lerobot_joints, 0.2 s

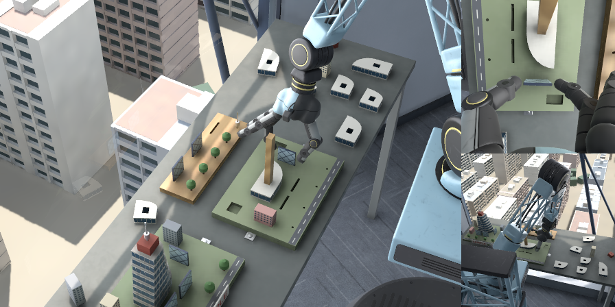R joints 48 38 28 130 1 20 -21, 517 -105 68, 5 31 -95, 100 -8 3, 60, tips 0 -43 176, 30 123 159, 0 40 178, -30 123 158. Torso joints 499. Base. Camera 99 1195 1466, 28 -63 -72, -91 -41 0
{"j1.pos": 47.6, "j2.pos": 38.3, "j3.pos": 28.2, "j4.pos": 130.2, "j5.pos": 1.4, "j6.pos": 19.6, "j7.pos": -21.3, "grip.pos": 39, "thumb_x.pos": 0.0, "thumb_y.pos": -42.7, "thumb_z.pos": 175.8, "index_x.pos": 30.3, "index_y.pos": 122.9, "index_z.pos": 158.7, "middle_x.pos": 0.0, "middle_y.pos": 40.4, "middle_z.pos": 177.6, "ring_x.pos": -30.3, "ring_y.pos": 123.4, "ring_z.pos": 158.2, "t1.pos": 498.6, "forward.pos": 0.0, "left.pos": 0.0, "turn_left.pos": 0.0}

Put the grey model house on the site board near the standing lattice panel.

{"j1.pos": 49.4, "j2.pos": 34.1, "j3.pos": 30.4, "j4.pos": 130.6, "j5.pos": 2.8, "j6.pos": 23.5, "j7.pos": -21.3, "grip.pos": 40, "thumb_x.pos": 0.0, "thumb_y.pos": -43.9, "thumb_z.pos": 175.8, "index_x.pos": 30.3, "index_y.pos": 125.4, "index_z.pos": 156.2, "middle_x.pos": 0.0, "middle_y.pos": 40.8, "middle_z.pos": 177.6, "ring_x.pos": -30.3, "ring_y.pos": 124.6, "ring_z.pos": 157.2, "t1.pos": 498.8, "forward.pos": 0.0, "left.pos": 0.0, "turn_left.pos": 0.0}
